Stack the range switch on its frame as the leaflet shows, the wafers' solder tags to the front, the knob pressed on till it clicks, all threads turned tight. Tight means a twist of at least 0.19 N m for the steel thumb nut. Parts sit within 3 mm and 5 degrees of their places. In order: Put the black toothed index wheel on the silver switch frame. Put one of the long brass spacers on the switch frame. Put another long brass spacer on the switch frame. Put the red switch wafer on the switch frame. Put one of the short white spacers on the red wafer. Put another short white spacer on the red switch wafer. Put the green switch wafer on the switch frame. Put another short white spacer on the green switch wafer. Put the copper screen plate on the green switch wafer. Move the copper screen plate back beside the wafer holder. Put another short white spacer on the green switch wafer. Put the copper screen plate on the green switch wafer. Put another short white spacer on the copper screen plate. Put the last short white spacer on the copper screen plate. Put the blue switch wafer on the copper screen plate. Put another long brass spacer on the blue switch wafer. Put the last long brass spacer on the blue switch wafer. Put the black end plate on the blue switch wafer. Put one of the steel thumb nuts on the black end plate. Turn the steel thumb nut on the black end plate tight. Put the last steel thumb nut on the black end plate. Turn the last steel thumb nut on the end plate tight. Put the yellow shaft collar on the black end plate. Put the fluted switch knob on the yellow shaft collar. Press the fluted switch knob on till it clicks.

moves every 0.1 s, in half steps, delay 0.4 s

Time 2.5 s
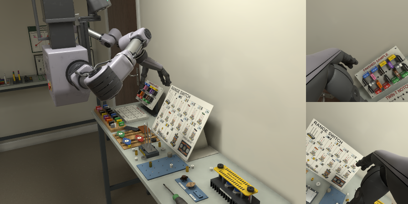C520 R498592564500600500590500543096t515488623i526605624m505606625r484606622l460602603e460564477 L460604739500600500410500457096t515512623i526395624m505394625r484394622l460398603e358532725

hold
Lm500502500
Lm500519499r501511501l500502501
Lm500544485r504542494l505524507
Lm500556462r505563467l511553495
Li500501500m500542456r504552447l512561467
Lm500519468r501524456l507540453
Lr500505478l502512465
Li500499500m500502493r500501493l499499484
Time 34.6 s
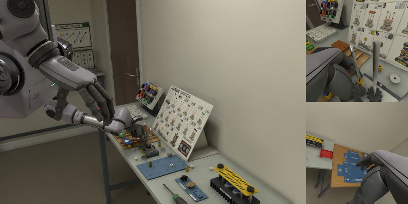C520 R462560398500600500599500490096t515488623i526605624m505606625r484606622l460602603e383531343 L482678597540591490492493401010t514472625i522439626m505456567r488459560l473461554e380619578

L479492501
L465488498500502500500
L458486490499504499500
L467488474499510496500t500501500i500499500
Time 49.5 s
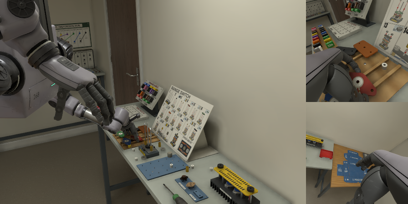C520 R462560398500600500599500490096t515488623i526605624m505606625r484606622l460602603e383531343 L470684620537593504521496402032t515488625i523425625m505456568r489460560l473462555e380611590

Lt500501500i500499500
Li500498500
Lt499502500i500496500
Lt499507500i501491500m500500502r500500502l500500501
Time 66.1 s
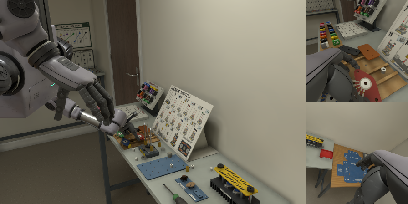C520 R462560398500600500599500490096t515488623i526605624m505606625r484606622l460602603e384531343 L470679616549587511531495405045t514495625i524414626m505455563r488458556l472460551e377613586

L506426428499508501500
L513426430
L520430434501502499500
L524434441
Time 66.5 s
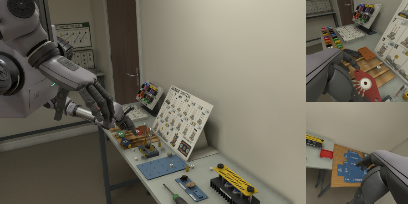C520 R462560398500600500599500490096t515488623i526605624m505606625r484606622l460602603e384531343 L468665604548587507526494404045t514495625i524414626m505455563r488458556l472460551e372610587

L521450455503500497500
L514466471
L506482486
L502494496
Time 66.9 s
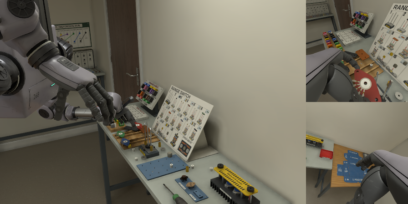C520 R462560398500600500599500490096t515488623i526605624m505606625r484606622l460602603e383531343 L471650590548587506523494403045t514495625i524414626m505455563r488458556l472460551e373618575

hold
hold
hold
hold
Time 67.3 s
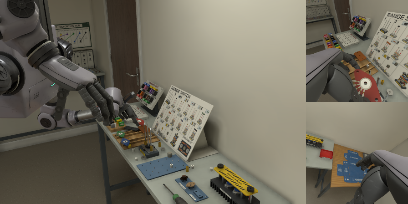C520 R462560398500600500599500490096t515488623i526605624m505606625r484606622l460602603e383531343 L474643584549587507523495403045t514495625i524414626m505455563r488458556l472460551e378625561

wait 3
L515500508
L531502515
L542500521
L542502521501500501500
L531506515
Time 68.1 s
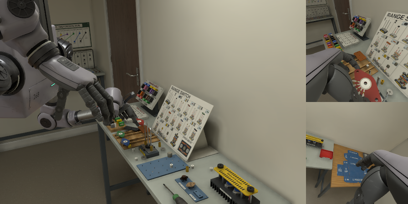C520 R462560398500600500599500490096t515488623i526605624m505606625r484606622l460602603e383531343 L474643584549587507523495403045t514495625i524414626m505455563r488458556l472460551e378625561

L515512508
L504518502
L501522501
L500522500
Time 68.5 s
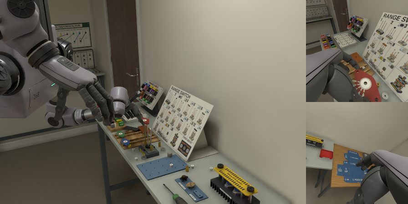C520 R462560398500600500599500490096t515488623i526605624m505606625r484606622l460602603e384531343 L481644588549587507523495403045t514495625i524414626m505455563r488458556l472460551e386626567

L500522500
L499520499
L500516500
hold
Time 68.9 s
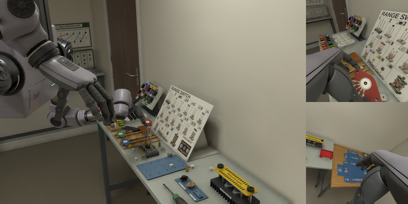C520 R462560398500600500599500490096t515488623i526605624m505606625r484606622l460602603e383531343 L483646589549587508523496403045t514495625i524414626m505455563r488458556l472460551e387626567

L500502500
hold
hold
L500514500t501491500i499509500r500499499l500499500
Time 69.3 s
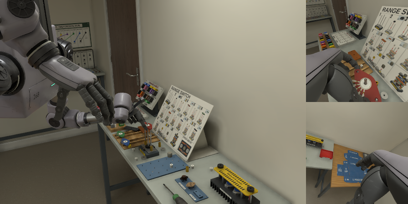C520 R462560398500600500599500490096t515488623i526605624m505606625r484606622l460602603e383531343 L483651589549587508523496403045t514495625i524414626m505455563r488458556l472460551e386626565

L500530500t501493500i500507500r500499500
L500544500499500501500t501495500i500505500m500500501r500500501l500500501
L500548500t501496500i500504500m500500503r500501503l500501502
L500552500t501496500m500501504r500501503l500501503
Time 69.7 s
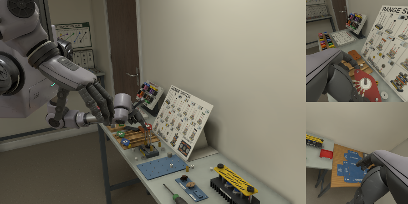C520 R462560398500600500599500490096t515488623i526605624m505606625r484606622l460602603e383531343 L483652589549587508523496403045t514495625i524414626m505455563r488458556l472460551e386626565

L497552500t501497500i500503500m500501504r500501503l500501503
L500552500m500501504r500501503l500501503
L500550500i500502500r500501503
L500542500m500500503l500501502
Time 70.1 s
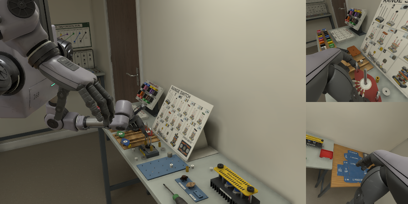C520 R462560398500600500599500490096t515488623i526605624m505606625r484606622l460602603e383531343 L483661589548587507523495403046t514496624i524414626m505456565r488458558l472460552e385627563

L500530500t501497500r500501502
L500516500t500498500
Lm500500501l500500501
Lr500500501
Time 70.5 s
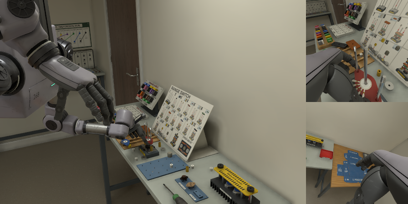C520 R462560398500600500599500490096t515488623i526605624m505606625r484606622l460602603e383531343 L483672589548587507523495403046t515496624i524413626m505457569r489459561l473462556e384627560

hold
Lt500498500i500502500
Lt500499500i500501500
Lt500501500i500499500r500500499
hold
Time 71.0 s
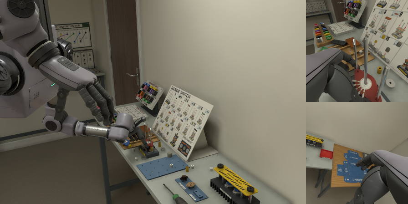C520 R462560398500600500599500490096t515488623i526605624m505606625r484606622l460602603e383531343 L483675589548587507523495403046t515496624i524413626m505457571r489460564l473462557e384628558

Lt500501500i500499500
Lt500502500i500499500
Lt500503500i500497500
Lt500504500i500495500r500500501
Lt500502500m500500502r500500502l500500501
Lr500500503
L497498500m500500502l500500502
L483494497
L468488492m500500501
L458488485500506500500
L457492477499512501500t501497500i500502500
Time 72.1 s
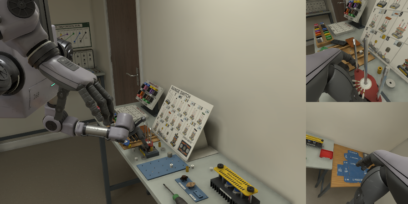C520 R462560398500600500599500490096t515488623i526605624m505606625r484606622l460602603e383531343 L483675589548587507523495403054t514501624i525407626m505457573r489460564l473462558e384628558

L459500468498522504500t501493500i500506500
L464506459498530504500t500490500i499509500
L472510455498534507500t500489500i499510500
L479514454498536507500t500489500i499511500
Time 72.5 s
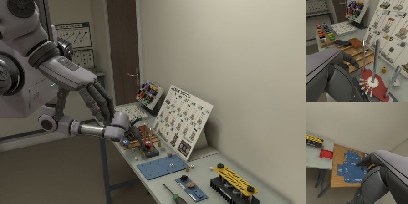C520 R462560398500600500599500490096t515488623i526605624m505606625r484606622l460602603e383531343 L478673587548587506521495402054t514500624i525407626m505457574r489460566l473462559e378626558

L489518459500536506500t500489500i499511500
L494520464501534504500t500491500i499511500
L498516474500526503500t500492500i499511500
L499510482499518501500t500493500i499505500
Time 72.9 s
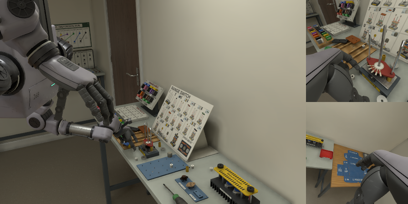C520 R462560398500600500599500490096t515488623i526605624m505606625r484606622l460602603e383531343 L470674579545589496502495400040t515491624i524416626m505457574r489460566l473462559e367622554

L499506493499510501500t500497500i500502500
Lt500501500i500502500m500500499l500500499
L500500500t500501500i500502500m500499500l500501500
Lt500497500i500502500m500500501
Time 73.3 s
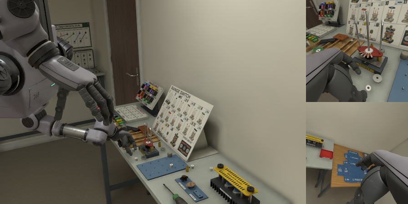C520 R462560398500600500599500490096t515488623i526605624m505606625r484606622l460602603e383531343 L468678571540591487479495402022t515480624i523429626m505457574r489460566l473462559e362621551

L501502499i500503499m500499500
L506512500t500499500i500501500m500500501
L510522499t500498500
L511528498t500497499i500503499m500501499l500499499
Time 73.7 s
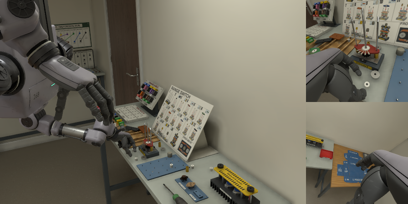C520 R462560398500600500599500490096t515488623i526605624m505606625r484606622l460602603e383531343 L468679570539591484474494404018t515477624i522433626m505457574r489460566l473462559e362620551

L513530496t500499500i500499500m500500499l500499500
L511526498i500499500
L509518497t500501501m500500501l500500501
L504510499
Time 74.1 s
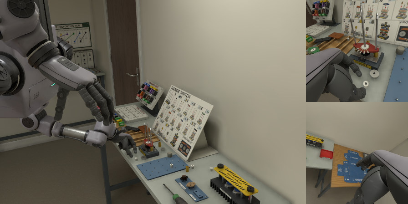C520 R462560398500600500599500490096t515488623i526605624m505606625r484606622l460602603e383531343 L468680570539591484475494403014t515475624i522435625m505456574r489460566l473463559e363621550

hold
hold
Lt500495500i500502500
Lt500494499i500504500
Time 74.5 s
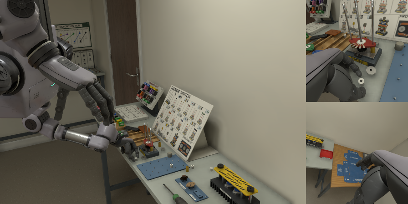C520 R462560398500600500599500490096t515488623i526605624m505606625r484606622l460602603e383531343 L471686569539591484475494403013t515474624i522434625m505456574r489460566l473462559e366623549

Lt500493499
Lt500494499i500504500
Lt499496500i499504500
Li499504500
Lt499497500i499504500
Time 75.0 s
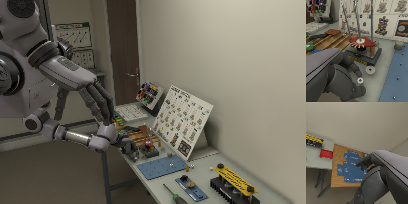C520 R462560398500600500599500490096t515488623i526605624m505606625r484606622l460602603e383531343 L471687569539591484475494403009t516470624i522437625m505457575r489460566l473462560e366623549

Lt500495500i500505500
Lt500497499i500503499m500500499
Lt500494498i500505498m500500497r500500498l500500497
Lr500500497
